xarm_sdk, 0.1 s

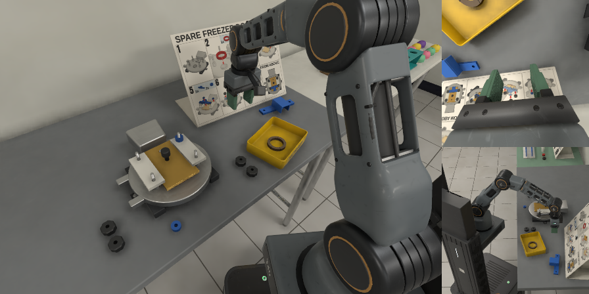R 188 -495 116, 0 -1 -100, 88 47 0, 52. Base. Camera 311 108 529, -8 -70 -71, -100 9 2
arm.set_servo_cartesian([188.4, -494.8, 116.4, -179.9, 0.4, 117.8])
arm.set_gripper_position(467)
base.move(0.0, 0.0, 0.0)

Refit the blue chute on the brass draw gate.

arm.set_servo_cartesian([140.9, -524.0, 109.3, -179.6, 0.6, 116.9])
base.move(0.1, 0.0, 0.0)
